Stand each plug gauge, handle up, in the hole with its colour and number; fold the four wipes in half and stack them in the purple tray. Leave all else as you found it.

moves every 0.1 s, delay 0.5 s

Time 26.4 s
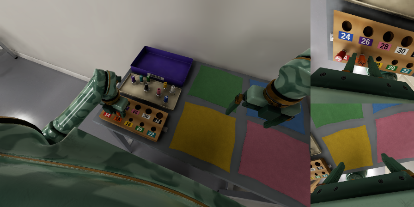C559 R573597292500600500591500460110e619514243 L458630314500600500592500460034e408601267

L501484506500501500500
L502483512500503500500
L505487522500505500500
L507493530499506500500
L508497536500507500500
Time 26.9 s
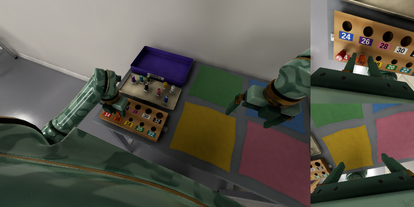C559 R573597292500600500591500460110e619514243 L458628314500600500592500460034e407599269

L508499538500507499500
L508500538500507499500
L508500539501507500500e518494524
L509500538501507500500
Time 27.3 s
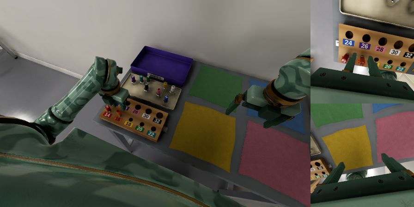C559 R573597292500600500591500460110e619514244 L460622323500600500589500454034e407596281

L509499538501507500500
L509499538501507500500
L508500537501507499500
L508503536501507499500
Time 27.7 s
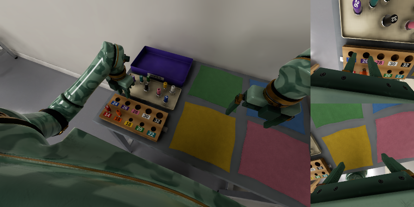C559 R573597292500600500591500460110e619514243 L463622340500600499584500445034e415594292

L507507533501507500500
L505514522501505500500e528502503
L503519511501503500500e526508494
L501517503e517509492
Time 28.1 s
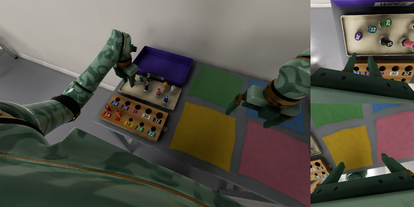C559 R573598292500600500591500460110e618514243 L467622356500600499577500437034e425591301

L500511500
L500506499
L500503500e506503496
L500502500e507503496
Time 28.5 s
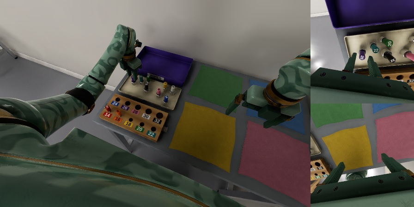C559 R573598292500600500591500460110e618514243 L469628366500600499572499431034e436590304

L500502499e505502497
Le503501498
hold
hold
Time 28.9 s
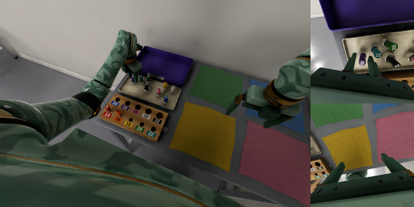C559 R573597292500600500592500460110e619514243 L469631366500600500572500431034e439592302

L500499500500500500497
hold
hold
L500500499500500500497
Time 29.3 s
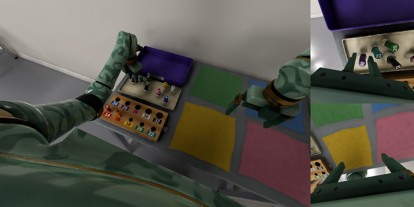C559 R573598292500600500591500460110e619514244 L469632366500600500572500431034e441593301

hold
L500499499500500500497
L500499500
L500500500500500500497
hold
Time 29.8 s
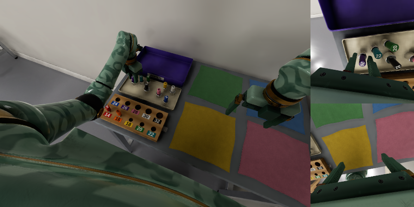C559 R573598292500600500591500460110e619514244 L469631366500600500572500431028e441593301

L500499499500500500497
hold
L499500500500500500497
hold
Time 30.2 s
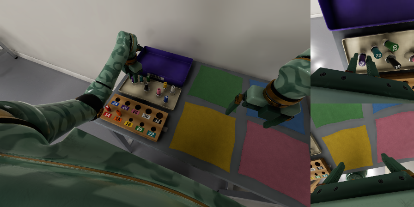C559 R573598292500600500591500460110e619514244 L469631366500600500572500431022e441593301

L500500500500500500497
hold
hold
hold
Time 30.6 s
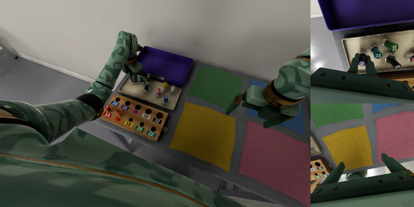C559 R573598292500600500591500460110e619514244 L470631366500600500572500431017e441593301

hold
L500495500
L500489499
L499481497
L498477492500498500500
L497477483500495500500
L497481473500492500500
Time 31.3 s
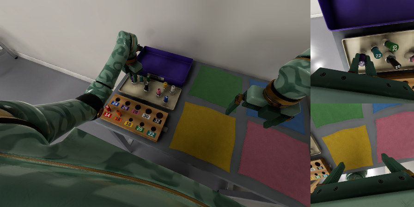C559 R573598292500600500591500460110e619514243 L470631366500600500572500431018e441593302

L496489467500491500500
L496496465500490500500
L496499463499490499500
L496499463499490499500
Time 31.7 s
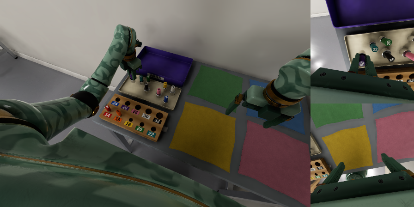C559 R573598292500600500591500460110e618514243 L469622363500600500575500433018e435591303

L495500463499490500500
L495501464499490500500
L496504470499492500500
L497508477499493500500
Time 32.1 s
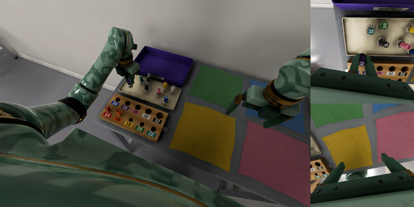C559 R573598292500600499591500460110e619514243 L467620348500600501583500445018e424594296

L498509487
L500508494
L500505499
L500503499
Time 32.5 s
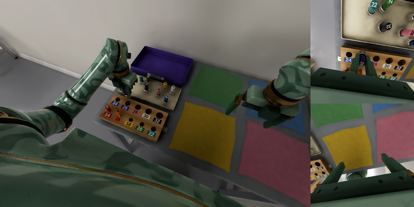C559 R573598292500600500591500460110e619514244 L465621334500600501590500456018e415595290

L500501499
L500501500
hold
hold
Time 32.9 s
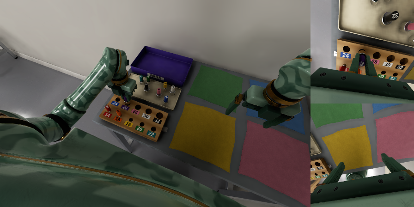C559 R573598292500600500591500460110e619514243 L465624331500600500592500460018e415598285

hold
L499500500
L499501500
L500502499
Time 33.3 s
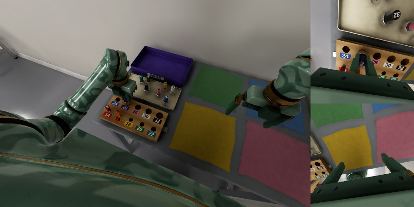C559 R573598292500600500591500460110e619514243 L465625331500600500591500460018e416598284

L500503499
L500503500
L500504500e500501498
L500505499
L500506499
L500505499
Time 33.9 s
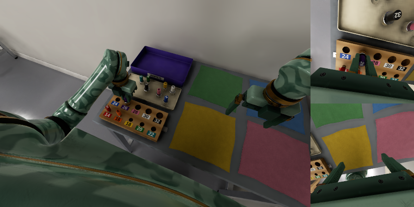C559 R573598292500600500591500460110e619514243 L465626331500600500591500460018e417599283

L500504500
hold
hold
hold
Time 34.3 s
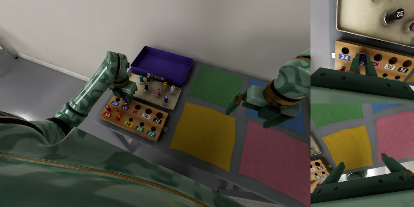C559 R573598292500600500591500460110e619514243 L465628331500600500591500460018e417600282

L500500499500500500517
hold
hold
hold
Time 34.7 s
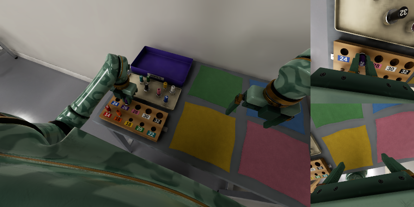C559 R573598292500600500591500460110e619514244 L465630331500600500591500460018e418600281

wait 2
L500494500
L500487501
L504480505
L509478510
L518485518
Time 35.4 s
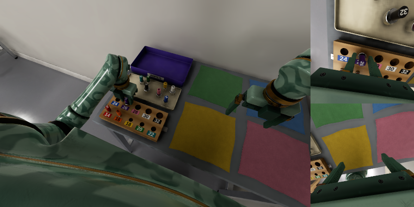C559 R573598292500600500591500460110e619514244 L465630331500600500591500460035e418601281

L525494524
L528498528e530495523
L528500528e533495519
L529502527e537497514
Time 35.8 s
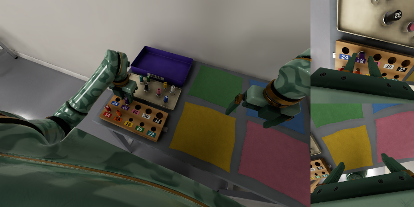C559 R573598292500600500591500460110e619514244 L466624332500600500591500460035e417596289

L528505526e539498509
L521515520e535504499
L512523512e528509490
L505522505e518509487
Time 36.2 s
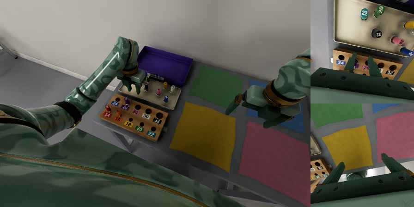C559 R573598292500600500591500460110e618514243 L476621343500600499592500460035e428593299

L501514501
L500509499
L500505499
hold
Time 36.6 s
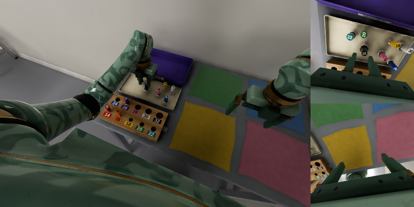C559 R573598292500600500591500460110e618514243 L487625352500600499591500460035e443594300

L500500500
L500500500
hold
hold
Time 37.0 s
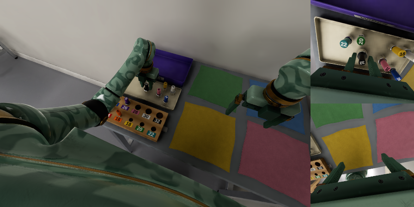C559 R573598292500600500591500460110e619514244 L488631353500600499591499460035e446596297

L500500499500500500497
hold
L500499500500500500497
hold
L499499500500500500497
hold
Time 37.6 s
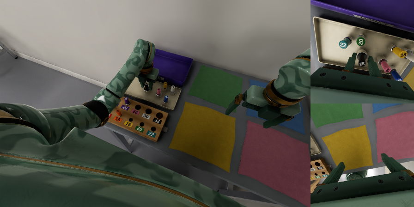C559 R573598292500600500591500460110e619514244 L488631353500600500591500460035e446596296

L500500499500500500497
hold
L500500500501500500497
hold
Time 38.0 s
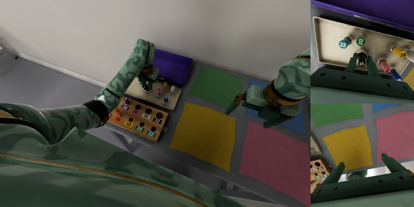C559 R573598292500600500591500460110e619514244 L488631353500600500591500460025e446596297

L500499499500500500497
hold
L500499500500500500497
hold
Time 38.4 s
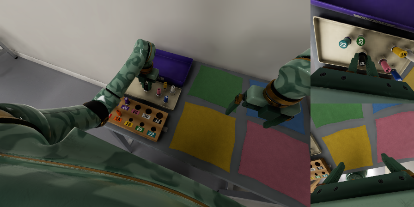C559 R573598292500600500591500460110e619514244 L488632353500600500591500460019e446596296

hold
hold
L500495499
L500489499
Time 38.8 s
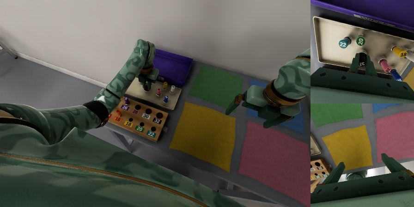C559 R573598292500600500591500460110e619514244 L488632353500600500591500460018e446596296

L500483497
L502478494
L506478486
L509480477
L512488471
L513494467
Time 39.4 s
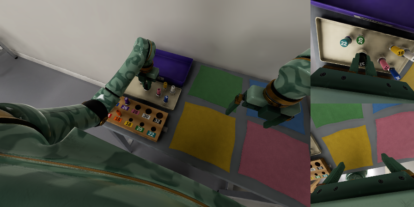C559 R573598292500600500591500460110e618514243 L488628353500600501591500460018e444595298

L514499466
L514500466
L514500465
L513499466
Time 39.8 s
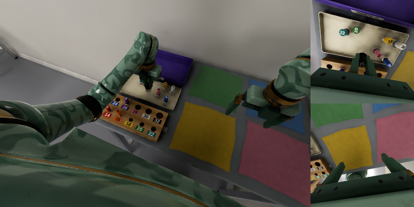C559 R573598292500600500591500460110e619514243 L491620344500600501591500460018e440593300

L513500466
L513501467
L511504474
L508508481
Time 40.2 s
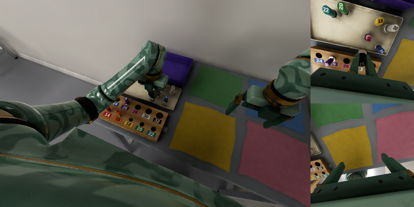C559 R573598292500600499591500460110e619514243 L497620330500600501591500460018e437594299

L504509489
L501507495e500504495
L500504499
L500503500
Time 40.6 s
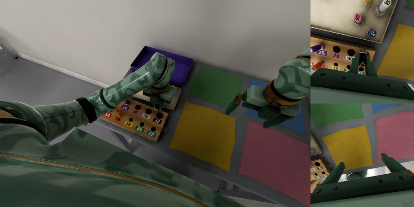C559 R573598292500600500591500460110e618514244 L502621317500600500591500460018e438595298

L500501500
L499501500
hold
hold
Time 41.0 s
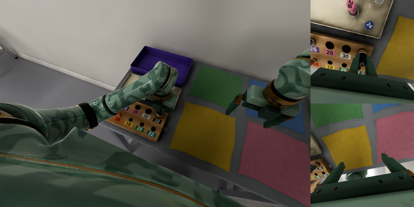C559 R573598292500600500592500460110e619514243 L503624314500600500591500460018e439597295

hold
hold
L500500500
L500502500
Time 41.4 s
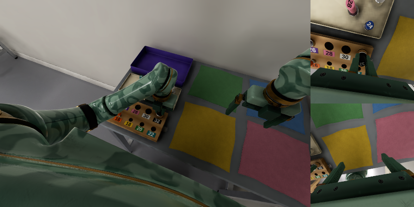C559 R573597292500600500591500460110e619514243 L503625314500600500591500460018e439598294

L500503500
L500503500e503504493
L500503499e503505491
L500505499
L499506500
L499505499
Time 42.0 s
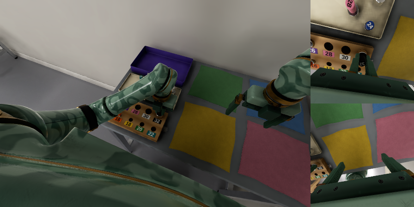C559 R573598292500600500591500460110e619514243 L503626314500600500591500460018e439598293

L500504499
hold
hold
hold
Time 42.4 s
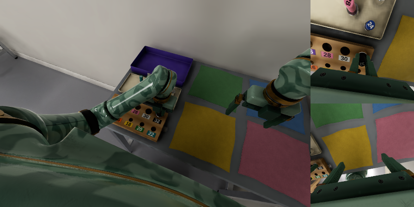C559 R573598292500600500591500460110e618514243 L503629314500600500591500460018e440600289

L500501500500500500517
hold
hold
hold
hold
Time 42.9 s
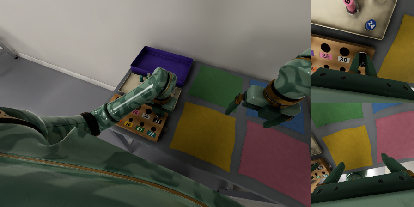C559 R573598292500600500591500460110e619514243 L503630314500600500591500460018e440601288

hold
L500493501
L501487504
L506487514
L510490524
L513494531
